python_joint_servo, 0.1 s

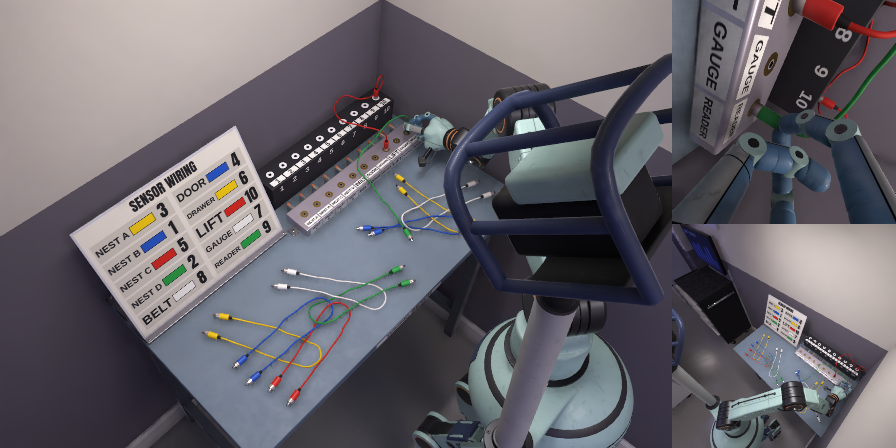R joints 40 53 96 134 54 -153, 610 -352 66, 94 -6 -34, 33 -10 94, 13, tips 0 28 100, 5 1 141, -9 2 143. Torso joints 287. Base. Camera -89 673 1240, 41 -43 -80, -72 -70 0
arm.servo_j([0.690, 0.923, 1.680, 2.344, 0.938, -2.669])
arm.gripper.move(0.013)
arm.move_thumb(0.000, 0.028, 0.100)
arm.move_index(0.005, 0.001, 0.141)
arm.move_middle(-0.009, 0.002, 0.143)
torso.move(0.287)
base.move(0.000, 0.000, 0.000)

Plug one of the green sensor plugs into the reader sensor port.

arm.servo_j([0.690, 0.922, 1.682, 2.343, 0.938, -2.669])
arm.gripper.move(0.012)
arm.move_thumb(0.000, 0.028, 0.101)
arm.move_index(-0.001, 0.000, 0.136)
arm.move_middle(0.000, 0.001, 0.136)
